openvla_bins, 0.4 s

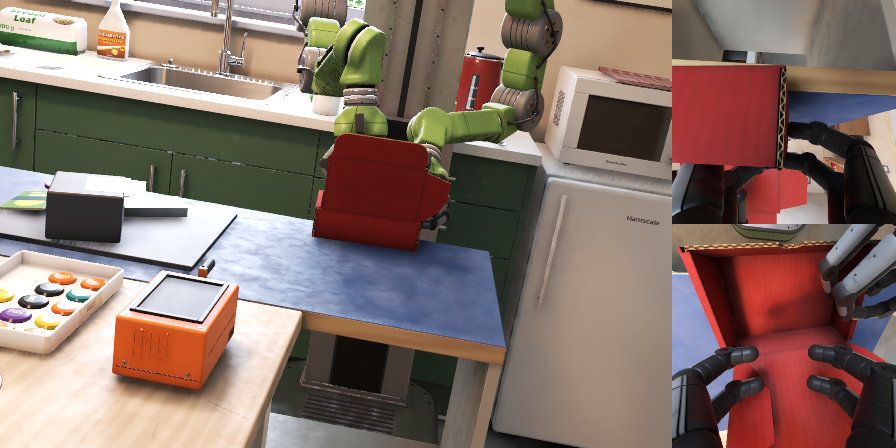R 44 -55 1433, 1 100 8, 100 -1 -7, 48, tips 18 -32 131, 18 32 130, -18 32 131, -18 -29 130. L 147 -4 1484, -16 74 -66, 98 18 -5, 5, tips 19 9 128, 18 -12 129, -18 -6 130, -18 4 130. Base. Camera 452, 14 -95 -29

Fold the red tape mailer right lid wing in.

132 76 124 128 127 138 97 128 128 128 128 128 128 128 128 128 128 126 128 128 128 128 128 128 128 0 128 128 128 128 128 128 128 128 128 128 128 128 128 128 128
